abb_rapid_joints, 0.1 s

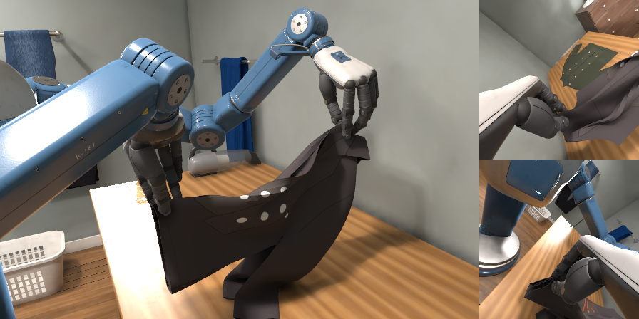R joints 78 29 -64 105 115 -87 -62, 566 22 303, 7 12 -99, -73 69 3, 3, tips 17 46 175, 28 69 178, 5 72 179, -17 70 173, -39 121 157. L joints 68 34 -22 77 60 -94 -27, 891 372 381, 14 9 -99, -72 69 -4, 1, tips 26 -53 177, 36 -78 180, 6 -73 178, -16 -65 171, -39 -72 155. Torso joints 349. Camera 932 -525 572, -32 90 -29, 94 32 -5
T_ROB_R: MoveAbsJ [77.7,28.7,-63.8,104.6,115.1,-87.0,-61.5], vmax, fine, tool0;
T_ROB_R: g_MoveTo 2.9;
T_ROB_R: Set_thumb [17.0,46.5,175.0];
T_ROB_R: Set_index [27.6,69.4,177.6];
T_ROB_R: Set_middle [4.9,71.9,179.1];
T_ROB_R: Set_ring [-17.2,69.8,172.9];
T_ROB_R: Set_little [-39.4,120.8,156.7];
T_ROB_L: MoveAbsJ [67.7,34.4,-22.4,77.4,60.5,-94.3,-27.4], vmax, fine, tool0;
T_ROB_L: g_MoveTo 0.7;
T_ROB_L: Set_thumb [26.4,-53.4,176.6];
T_ROB_L: Set_index [36.1,-77.5,180.3];
T_ROB_L: Set_middle [5.6,-73.3,178.4];
T_ROB_L: Set_ring [-16.4,-65.4,171.0];
T_ROB_L: Set_little [-39.5,-72.4,155.3];
Set_torso [348.7];

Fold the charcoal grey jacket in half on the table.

T_ROB_R: MoveAbsJ [75.9,26.9,-65.4,106.7,112.7,-85.1,-59.9], vmax, fine, tool0;
T_ROB_R: g_MoveTo 0.0;
T_ROB_R: Set_thumb [24.9,79.8,162.8];
T_ROB_R: Set_index [27.6,49.6,168.9];
T_ROB_R: Set_middle [6.7,59.1,172.1];
T_ROB_R: Set_ring [-17.4,70.2,172.8];
T_ROB_R: Set_little [-39.1,126.9,154.7];
T_ROB_L: MoveAbsJ [62.2,37.9,-19.7,81.2,62.7,-94.2,-26.9], vmax, fine, tool0;
T_ROB_L: g_MoveTo 0.0;
T_ROB_L: Set_thumb [26.3,-92.3,159.4];
T_ROB_L: Set_index [27.6,-49.2,168.1];
T_ROB_L: Set_middle [6.6,-61.3,172.3];
T_ROB_L: Set_little [-39.4,-72.4,155.3];
